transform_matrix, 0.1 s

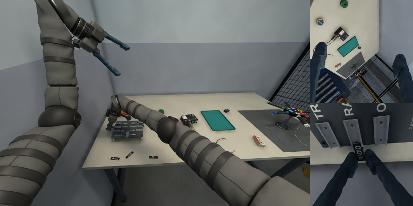R 681 190 48, 17 43 -89, -98 14 -12, 14. L 659 34 481, 34 -65 -68, 63 -39 68, 124. Camera 107 -17 596, 82 -16 -56, -19 -98 0
right matrix: -0.068 -0.983 0.172 0.681 -0.893 0.137 0.428 0.190 -0.445 -0.125 -0.887 0.048; gripper: 0.014
left matrix: 0.702 0.626 0.340 0.659 0.658 -0.386 -0.647 0.034 -0.273 0.678 -0.683 0.481; gripper: 0.124

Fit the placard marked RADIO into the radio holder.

right matrix: -0.067 -0.982 0.174 0.680 -0.889 0.138 0.436 0.182 -0.452 -0.125 -0.883 0.049; gripper: 0.013
